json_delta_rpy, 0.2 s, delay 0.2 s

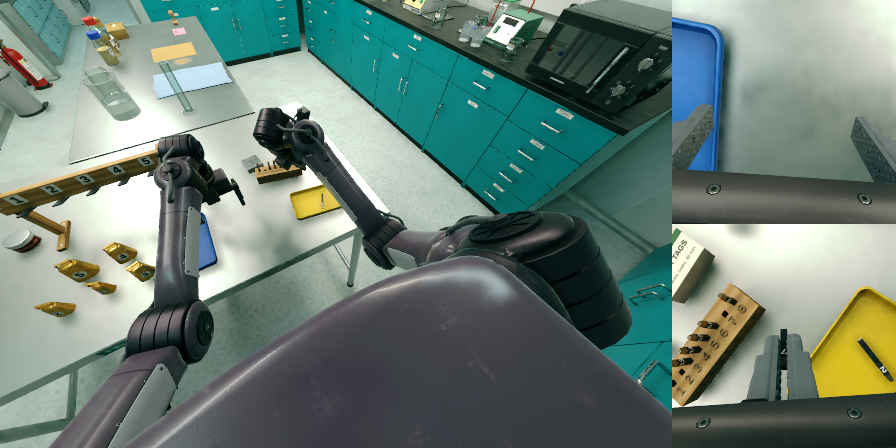R 609 -240 109, 32 -35 -88, -88 -45 -14, 5. L 625 17 53, 1 1 -100, 1 -100 -1, 110. Camera 115 -40 580, 45 -30 -84, -56 -83 0

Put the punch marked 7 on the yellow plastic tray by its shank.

{"right": {"position": {"x": -14.2, "y": 1.7, "z": -6.1}, "rotation": {"roll": -4.3, "pitch": -1.4, "yaw": 6.3}, "grip": 0.00}}
